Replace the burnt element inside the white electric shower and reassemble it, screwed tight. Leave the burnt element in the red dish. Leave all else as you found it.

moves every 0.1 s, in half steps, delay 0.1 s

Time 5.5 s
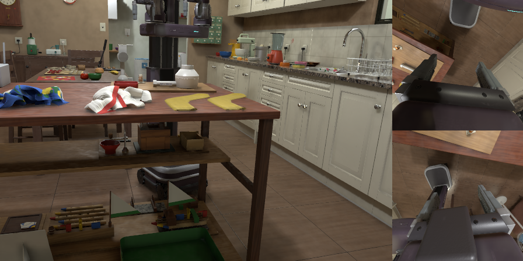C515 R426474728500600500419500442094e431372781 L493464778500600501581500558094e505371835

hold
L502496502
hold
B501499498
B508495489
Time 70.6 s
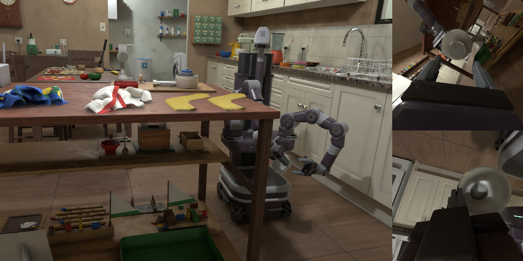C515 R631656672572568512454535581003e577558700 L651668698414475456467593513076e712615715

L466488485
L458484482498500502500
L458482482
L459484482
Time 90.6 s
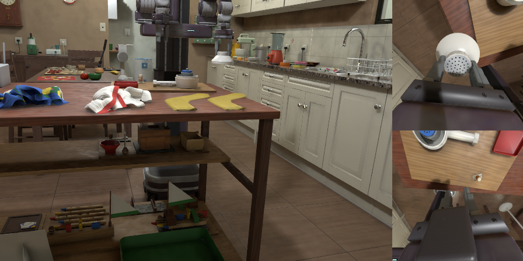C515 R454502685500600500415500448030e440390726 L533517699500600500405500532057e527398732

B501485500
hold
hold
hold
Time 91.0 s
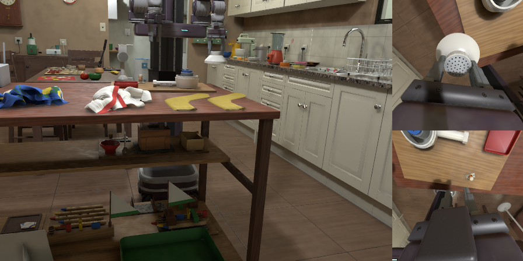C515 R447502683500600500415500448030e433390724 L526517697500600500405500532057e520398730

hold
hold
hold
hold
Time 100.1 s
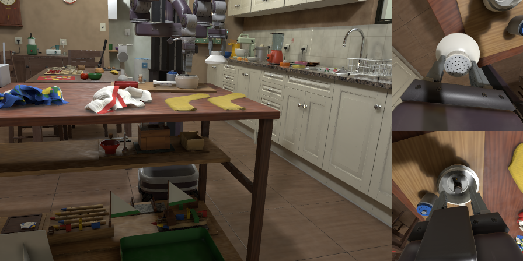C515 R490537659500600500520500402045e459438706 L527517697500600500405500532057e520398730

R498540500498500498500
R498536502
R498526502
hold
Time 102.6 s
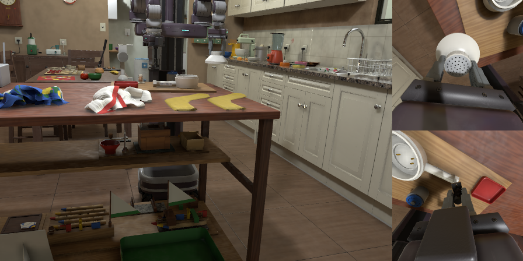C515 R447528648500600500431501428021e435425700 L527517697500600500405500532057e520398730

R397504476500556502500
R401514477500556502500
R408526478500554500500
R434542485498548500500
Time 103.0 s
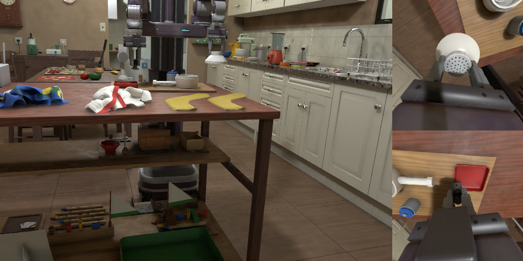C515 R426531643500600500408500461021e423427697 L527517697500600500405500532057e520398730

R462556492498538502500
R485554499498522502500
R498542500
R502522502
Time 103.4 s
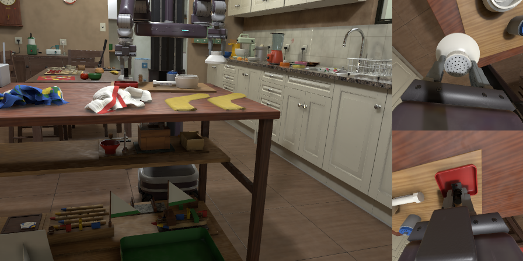C515 R418541641500600500401500484021e417437694 L527517697500600500405500532057e520398730

hold
hold
R501498504
R501500504
R500514502
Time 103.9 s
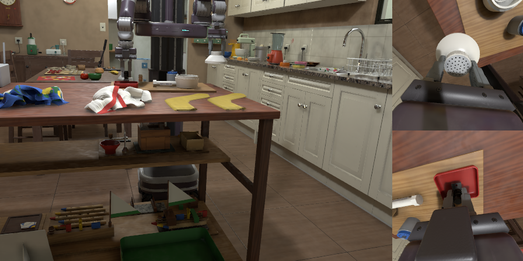C515 R418543641500600500401500483021e417440694 L527517697500600500405500532057e520398730

R500528502
R500530502
R500522502
R500514502
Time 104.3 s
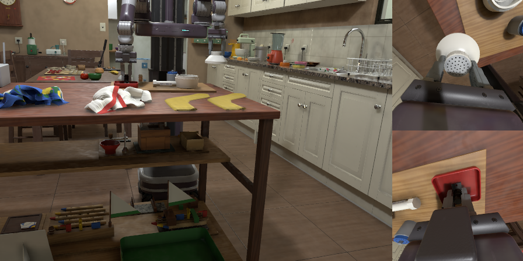C515 R418548641500600500401500483021e417444693 L527517697500600500405500532057e520398730

R501508504
hold
hold
R498502502
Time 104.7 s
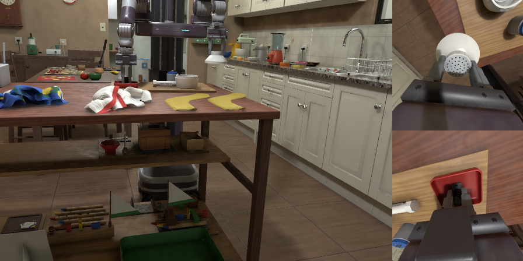C515 R419550641500600500401500483021e417446693 L527517697500600500405500532057e520398730

hold
R500498502
hold
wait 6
R500498502500500500523
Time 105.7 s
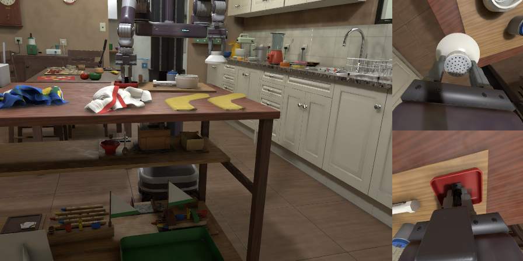C515 R419550641500600500401500483021e418446693 L527517697500600500405500532057e520398730

hold
hold
hold
hold
R499478504500504500500
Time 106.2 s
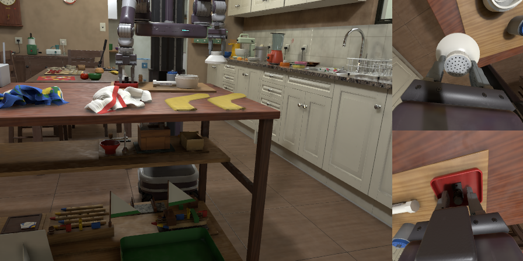C515 R419550641500600500401500483044e418446693 L527517697500600500405500532057e520398730

R499450504500508500500
R504430522500528500500
R510426549500554500500
R518442578500572500500
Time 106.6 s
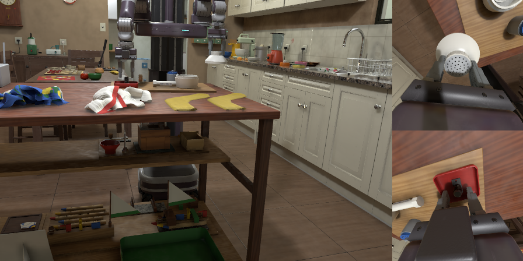C515 R419542643500600500400500492044e418437694 L527517697500600500405500532057e520398730

R525468601502578500500
R527488613502578500500
R528496615502578500500
R524502607502574500500
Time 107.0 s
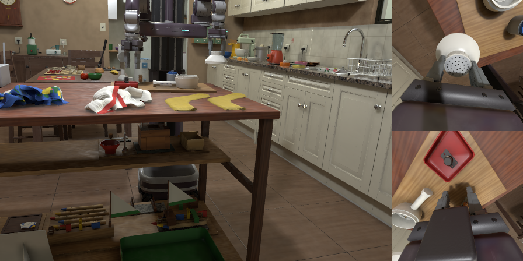C515 R423534661500600499410500544044e421420701 L527517697500600500405500532057e520398730

R522508596502566500500
R518516576502546500500
R510524551502520500500
R505522525
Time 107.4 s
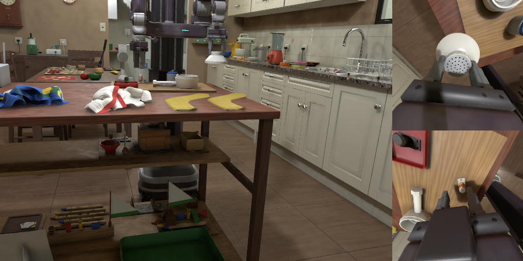C515 R428536680500600499439500579044e425414707 L527517697500600500405500532057e520398730

hold
R501502504
hold
R499498504
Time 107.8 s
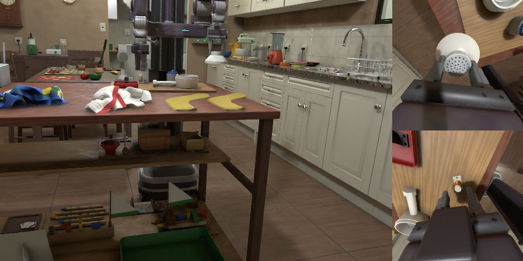C515 R429539683500600500440500580044e425416706 L527517697500600500405500532057e520398730

hold
R498502502
R498516502
R496532503
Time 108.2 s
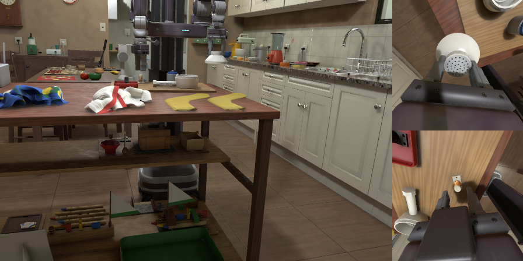C515 R429540683500600500440500580044e425416706 L527517697500600500405500532057e520398730

R496542503
R498544502
R500536502
R500524502
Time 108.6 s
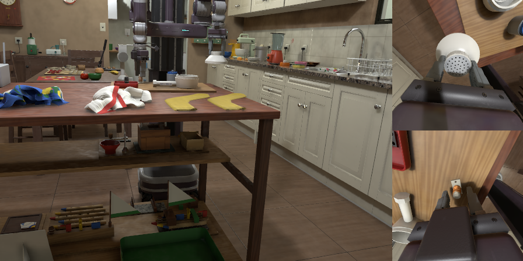C515 R428548684500600500440500580044e426424704 L527517697500600500405500532057e520398730

R498512502
hold
hold
R500498502
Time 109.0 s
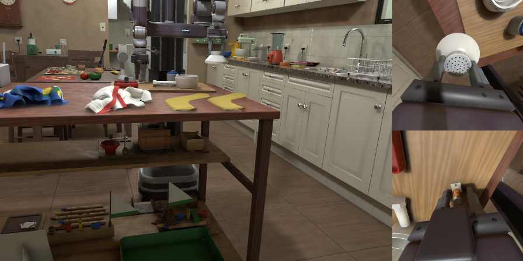C515 R428551684500600500440500580044e426427703 L527517697500600500405500532057e520398730

hold
hold
R502498502
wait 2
R500500502500502500460
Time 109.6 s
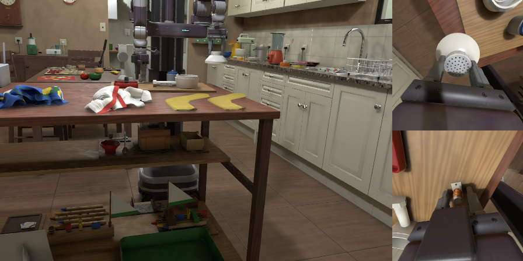C515 R429551684500600500440500580044e426427703 L527517697500600500405500532057e520398730

R500500502500502500460
R500498502500500500468
hold
hold
R498478502500490500500
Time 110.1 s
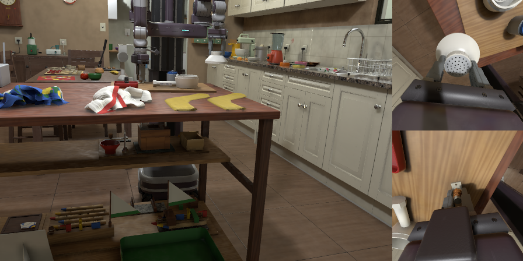C515 R429552684500600500441500580021e426427703 L527517697500600500405500532057e520398730

R498450502500474500500
R504422499500448500500
R512408498500418500500
R532416489500402500500
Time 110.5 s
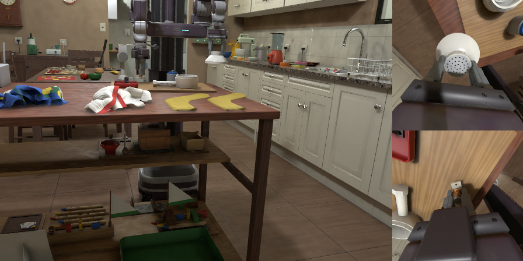C515 R429543683500600500426500567021e426419705 L527517697500600500405500532057e520398730

R561438477502396500500
R583464469502394500500
R595482464500394500500
R596492462500396498500
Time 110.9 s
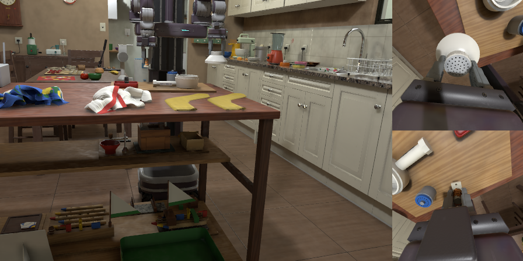C515 R440529679500600500400500501021e432410710 L527517697500600500405500532057e520398730

R595496464500396498500
R595498464500396498500
R595500464500396498500
R597500464500396498500
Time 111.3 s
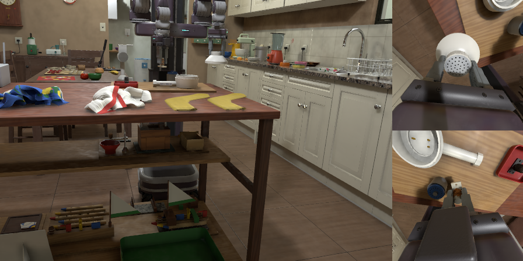C515 R460528671499600500427500432021e443415709 L527517697500600500405500532057e520398730

R597500464500396498500
R591502465500402498500
R579506469499414496500
R561514477497440496500
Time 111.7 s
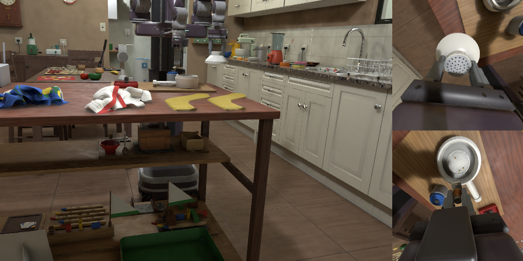C515 R480529663499600501492501400021e454425708 L527517697500600500405500532057e520398730

R540524484498472498500
R521522492
hold
hold
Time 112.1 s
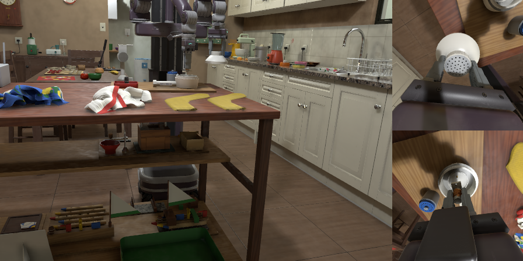C515 R489532659499600501520501402021e458436707 L527517697500600500405500532057e520398730

hold
hold
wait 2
R496498501
hold
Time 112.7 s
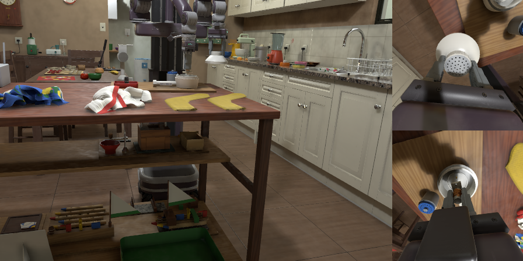C515 R490533659500600500520500402021e458436707 L527517697500600500405500532057e520398730

R496498503
hold
hold
R496518503
R496536503
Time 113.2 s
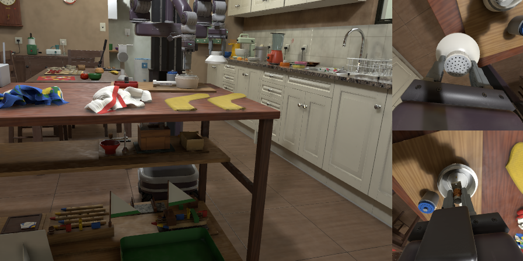C515 R489533659500600500519500402021e458436707 L527517697500600500405500532057e520398730

R496542503500502498500
R498532500
R498516502
R498504502
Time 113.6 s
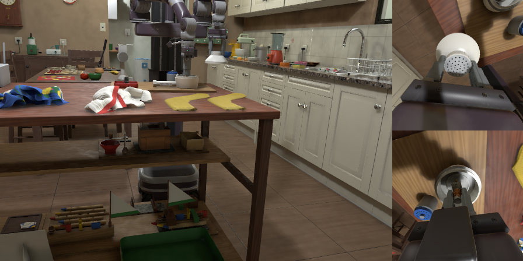C515 R489541659500600500519500402021e458442706 L527517697500600500405500532057e520398730

hold
hold
hold
R496502503
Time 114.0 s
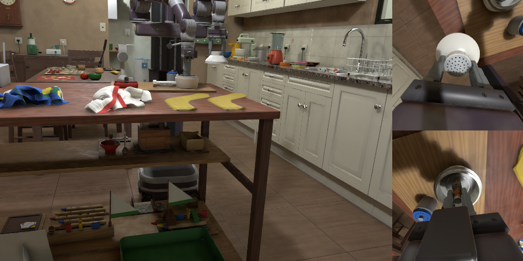C515 R489542659500600500519500402021e458443706 L527517697500600500405500532057e520398730

R496506503
R498508502
R498506502
R498508502
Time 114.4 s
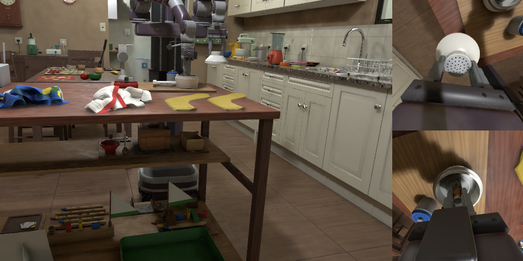C515 R489543659500600500519500402021e458444706 L527517697500600500405500532057e520398730

R498508502
R498508502
R498506502
R498508502
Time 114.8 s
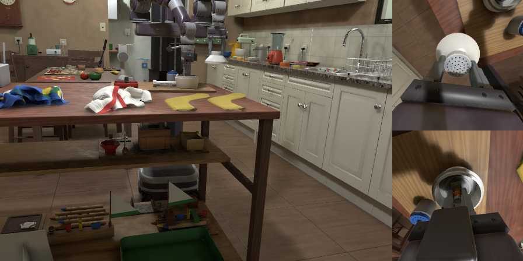C515 R489545659500600500519500402021e459446706 L527517697500600500405500532057e520398730

R498508502
hold
hold
hold
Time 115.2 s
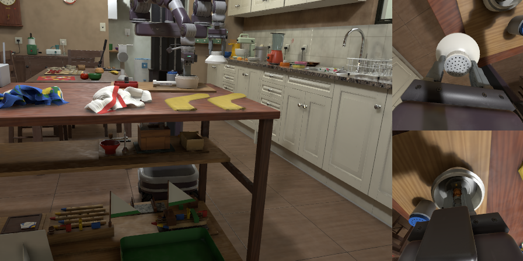C515 R489546659500600500519500402021e459447706 L527517697500600500405500532057e520398730

R496502503500500500540
R496502503500500500540
R498500500500500500530
hold
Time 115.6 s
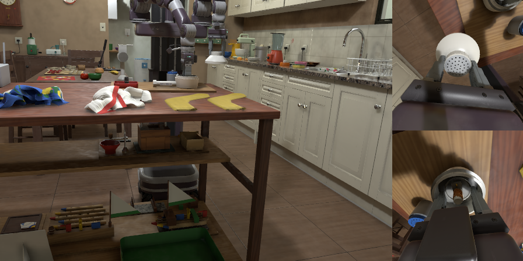C515 R489547659500600500519500402061e459448706 L527517697500600500405500532057e520398730

R498496502
hold
R498482502
R498458502
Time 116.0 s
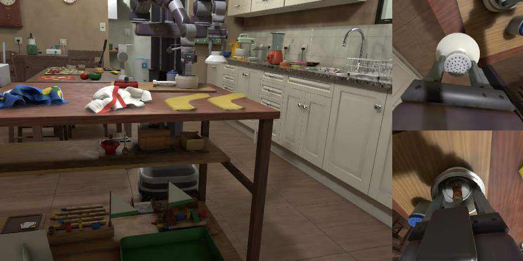C515 R489547659500600500519500402068e459448706 L527517697500600500405500532057e520398730

R493434507
R487418517
R473426536
R457450560
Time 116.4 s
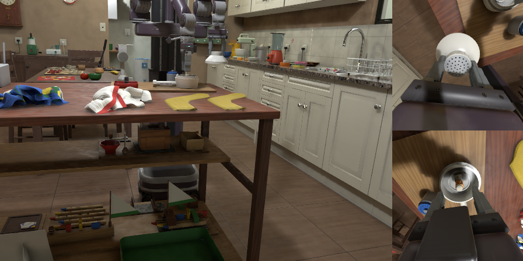C515 R488533661500600499519499402068e458435707 L527517697500600500405500532057e520398730

R444474577
R441490582502498500500
R444500577
R451506567502498502500
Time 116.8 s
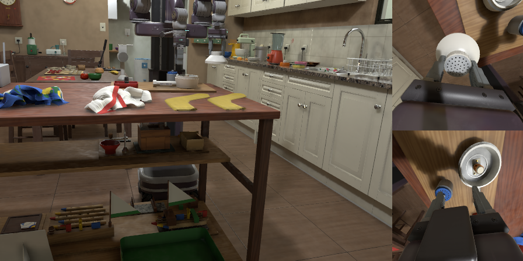C515 R477528676501600499519499402068e453418713 L527517697500600500405500532057e520398730

R462514553
R475522536
R486520519
hold
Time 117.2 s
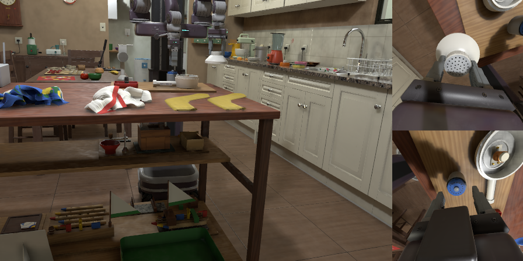C515 R470532685500600500520500402068e451414716 L527517697500600500405500532057e520398730

R498502502
hold
R498498502
R498508502500500500506
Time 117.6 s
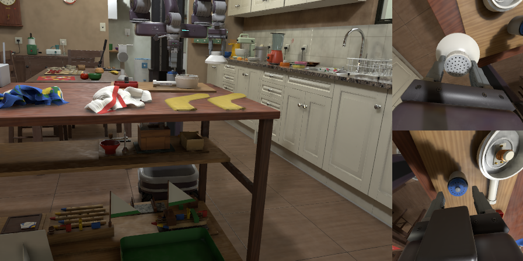C515 R470533686500600500520500402068e451415715 L527517697500600500405500532057e520398730

R498528502
R498546502
R498554502
R498550502
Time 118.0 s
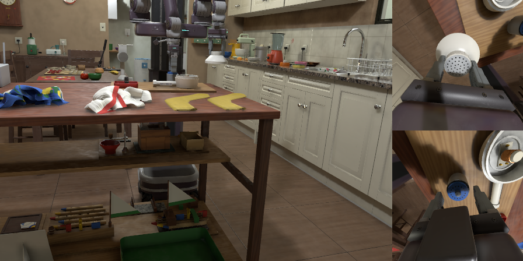C515 R470540686500600501520501402074e452420714 L527517697500600500405500532057e520398730

R498540502
R498526502
hold
hold
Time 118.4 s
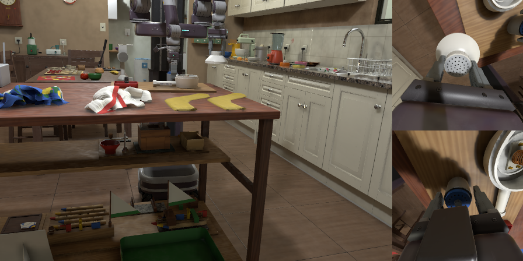C515 R470548686500600501520501402074e454427712 L527517697500600500405500532057e520398730

hold
hold
R500498500498500500460
R500498500498500500460
R498498502500500500460
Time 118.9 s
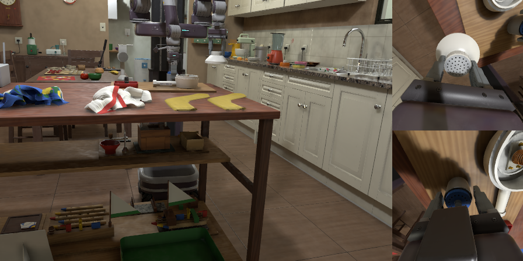C515 R470548686500600500520500402060e454427712 L527517697500600500405500532057e520398730

R498498502500500500490
R498494502500500500490
R498470502500500500490
R498440500
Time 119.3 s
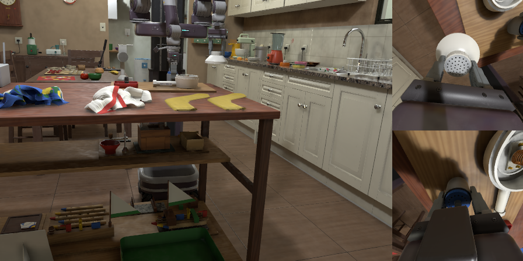C515 R470547686500600500520500402059e454427712 L527517697500600500405500532057e520398730

R502414498
R508406490
R528418466
R545444440
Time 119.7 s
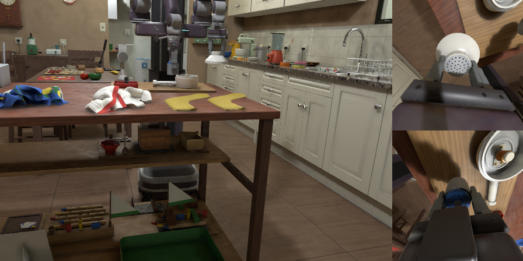C515 R471532685500600500520500402059e452415716 L527517697500600500405500532057e520398730

R555470421
R559486418
R554498426
R546506437
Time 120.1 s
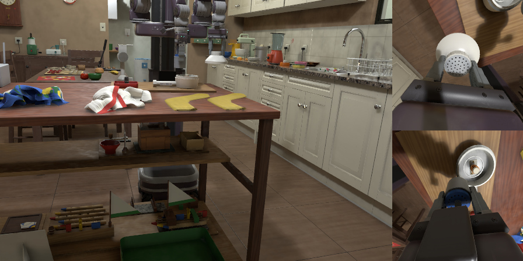C515 R482524670499600501520501402059e454419712 L527517697500600500405500532057e520398730

R532516459
R519520476
R508516488
hold
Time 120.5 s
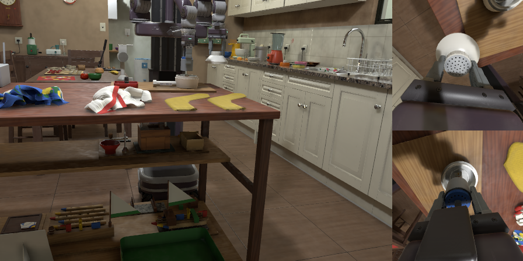C515 R489527660499600501520501402059e458431708 L527517697500600500405500532057e520398730

hold
hold
R498514502500500498500
R498530502
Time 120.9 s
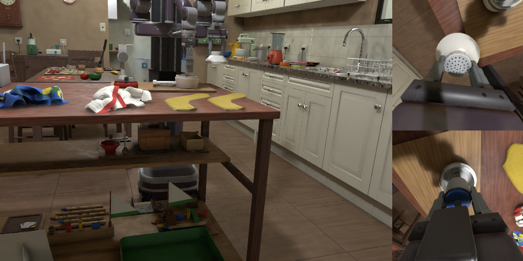C515 R490528659499600500520500402059e458432708 L527517697500600500405500532057e520398730

R498540502
R498540500
R498536502
R496526503
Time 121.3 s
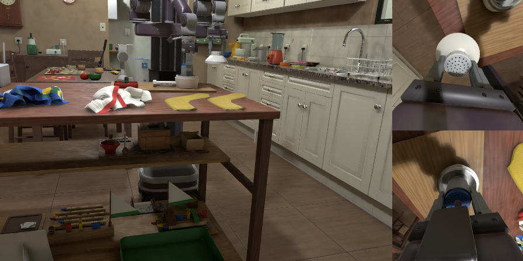C515 R490536659500600500520500402059e458438707 L527517697500600500405500532057e520398730

R498512502
hold
hold
hold
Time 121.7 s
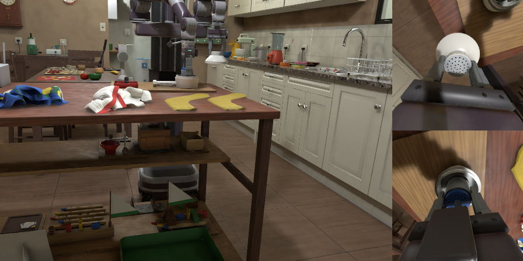C515 R490540659500600500520500402059e459441706 L527517697500600500405500532057e520398730

R498500502
R498504502
R498506502
R498508502
R496508503
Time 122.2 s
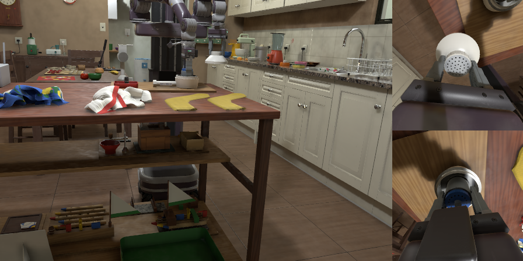C515 R490541659500600500520500402059e459442706 L527517697500600500405500532057e520398730

R496508503
R498504500
hold
R498498502
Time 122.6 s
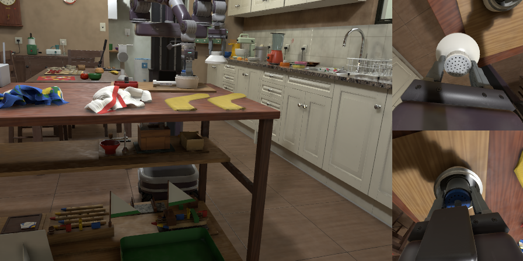C515 R490542659500600500520500402059e459444706 L527517697500600500405500532057e520398730

hold
hold
hold
hold
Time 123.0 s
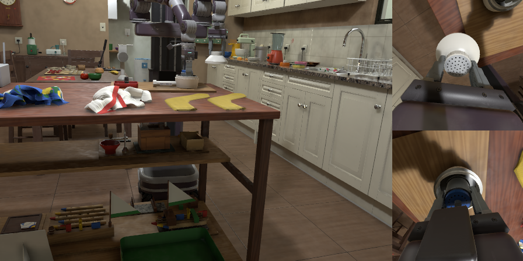C515 R490542659500600500520500402059e459444706 L527517697500600500405500532057e520398730

hold
R498498500500500500511
hold
hold
hold
